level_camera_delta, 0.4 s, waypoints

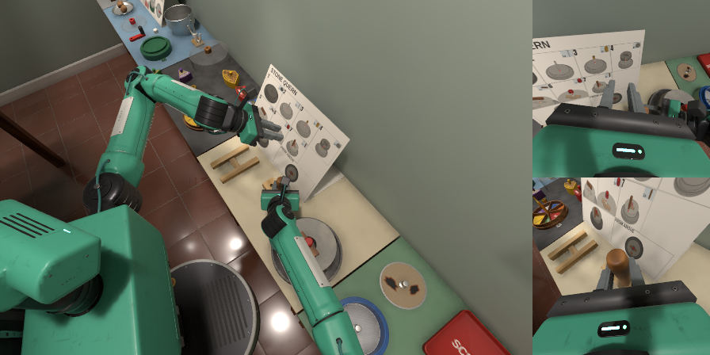R -4 797 418, 5 55 83, 100 0 -5, 27. L -9 632 503, 78 62 14, 17 0 -98, 24. Base. Camera 924, -6 87 49, 100 7 0

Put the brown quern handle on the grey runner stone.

R510440413500500500488 L500500499 B500500500
